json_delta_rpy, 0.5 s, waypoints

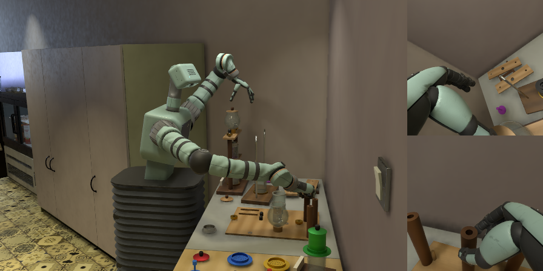R 676 -277 112, 9 66 -75, 99 -13 0, 9, tips 13 24 104, 13 55 105, 5 36 61. L 378 117 452, -11 -2 -99, -96 -24 11, 81, tips 13 10 103, 18 -89 104, 3 -90 105. Base. Camera 602 -1947 697, -19 96 -20, 98 19 -3

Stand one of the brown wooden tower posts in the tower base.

{"right": {"position": {"x": 0.0, "y": 0.0, "z": 0.1}, "grip": 0.00, "thumb": {"thumb_x": 0.2, "thumb_y": 7.4, "thumb_z": -1.7}, "index": {"index_x": 0.3, "index_y": -7.2, "index_z": -1.6}, "middle": {"middle_x": 0.5, "middle_y": -0.1, "middle_z": -1.4}}, "left": {"position": {"x": 0.0, "y": -0.2, "z": 0.1}, "rotation": {"roll": 0.0, "pitch": 0.1, "yaw": 0.0}}}
